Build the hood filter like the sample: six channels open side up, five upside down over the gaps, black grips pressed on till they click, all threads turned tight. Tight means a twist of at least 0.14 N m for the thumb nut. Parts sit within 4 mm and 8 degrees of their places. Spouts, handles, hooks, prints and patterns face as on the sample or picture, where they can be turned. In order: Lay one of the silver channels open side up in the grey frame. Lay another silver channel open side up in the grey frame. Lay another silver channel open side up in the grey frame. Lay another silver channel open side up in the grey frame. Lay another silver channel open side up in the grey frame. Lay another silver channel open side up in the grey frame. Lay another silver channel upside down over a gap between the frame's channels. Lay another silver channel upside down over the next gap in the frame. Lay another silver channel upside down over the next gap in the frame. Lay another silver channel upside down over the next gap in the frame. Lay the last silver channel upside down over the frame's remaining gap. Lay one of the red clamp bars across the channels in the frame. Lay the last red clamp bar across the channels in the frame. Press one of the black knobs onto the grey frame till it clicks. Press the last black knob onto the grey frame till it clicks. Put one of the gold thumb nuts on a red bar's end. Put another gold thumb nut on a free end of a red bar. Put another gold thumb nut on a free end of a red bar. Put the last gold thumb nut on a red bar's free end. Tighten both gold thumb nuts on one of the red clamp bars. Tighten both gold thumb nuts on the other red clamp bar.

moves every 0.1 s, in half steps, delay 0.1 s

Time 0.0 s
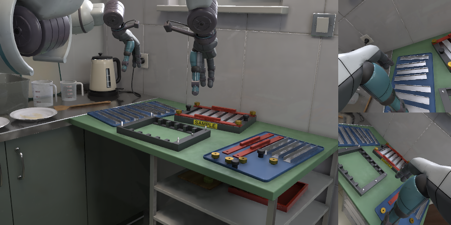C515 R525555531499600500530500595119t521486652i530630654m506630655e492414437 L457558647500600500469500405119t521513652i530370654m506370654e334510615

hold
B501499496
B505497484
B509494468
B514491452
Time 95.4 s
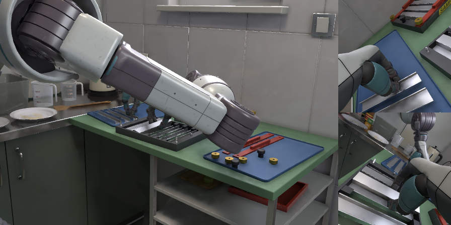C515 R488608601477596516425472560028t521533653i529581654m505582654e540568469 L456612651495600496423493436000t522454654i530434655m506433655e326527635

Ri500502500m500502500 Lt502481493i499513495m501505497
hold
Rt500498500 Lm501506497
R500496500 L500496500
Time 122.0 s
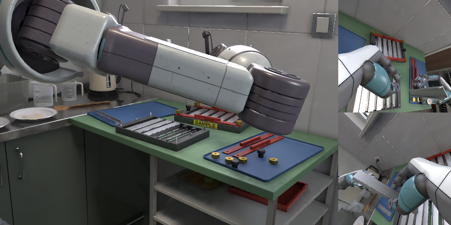C515 R506550582414535537542506591025t522535653i530580654m506580655e551540423 L480545611550546427445452432007t521455653i530428655m506428654e323517635

R498496509513474471500 L467532522524512510500
R498496509513474471500 L467538522524510510500
R498498507513474471500e503508534 L466540520524510510500
R500496506515474471500 L466542520524512512500
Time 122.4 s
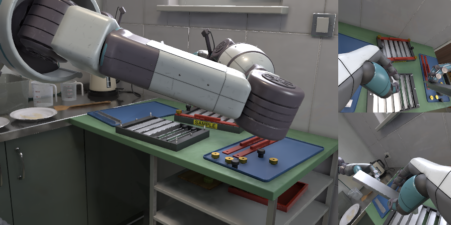C515 R506550583416547527527492596025t522535653i530580654m506580655e551544428 L474552615542559431443459429007t521455653i530428655m506428654e320516634

R500496506515474471500 L467542517524512512500
R498496507515474471500 L467544517526512511500
R498496509513476471500 L466544518525512509500
R498500507513476471500 L466544520524512510500
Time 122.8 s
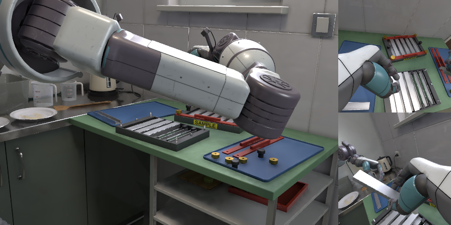C515 R506550583423561518506479598025t522535653i530580654m506580655e551545436 L467561619532573440440467428007t521455653i530428655m506428654e317516633

R498508507513474471500 L466544520524510510500e490496494
R498524507512474470500 L467544517524510512500e486496496
R498544507512474470500 L467544517524510512500e486494496
R497560505513474471500 L466546518524512512500e488502495
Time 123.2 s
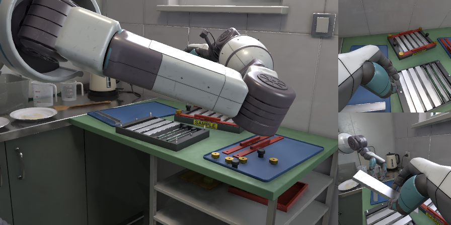C515 R506553585435575512484471594025t522535653i530580654m506580655e552546443 L459570624522584451436474428007t521455653i530428655m506428654e314516632

R495564505513474471500 L466544518524512510500e486502494
R497564505513474471500 L466544518524512510500
R495562505515474471500t500509498m499495498e496512522 L467544517525510509500
R497564503515474471500 L467544517526510511500
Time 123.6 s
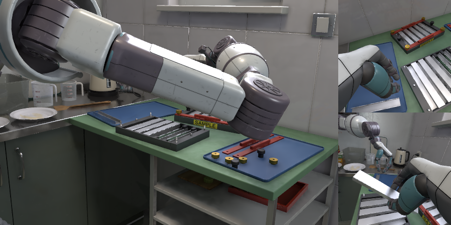C515 R506567585449585509461467586025t522535653i530580654m506580655e550550448 L452580628512592464432481429007t521455653i530428655m506428654e312516631

R497564503512474470500 L467546515524512512500
R497566503512476470500 L465546516524512512500
R495566505513476471500 L466546518524512510500
R495566504513474471500 L467546517524510510500
